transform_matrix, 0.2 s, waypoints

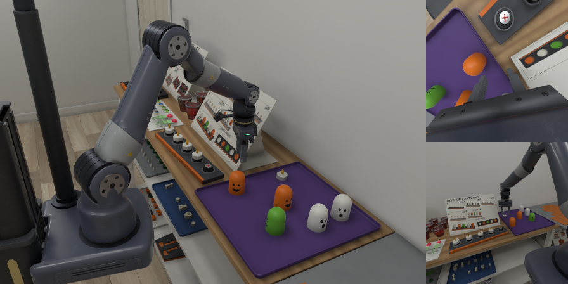R 509 183 110, 0 0 -100, 12 99 0, 47. Base. Camera 108 -792 738, 26 84 -48, 96 -28 2
matrix: -0.992 0.123 0.003 0.509 0.123 0.992 0.000 0.183 -0.003 0.001 -1.000 0.110; gripper: 0.047
base: 0.000 0.000 0.000

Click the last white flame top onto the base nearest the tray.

matrix: -0.993 0.114 0.002 0.559 0.114 0.993 -0.001 0.165 -0.002 0.000 -1.000 0.107
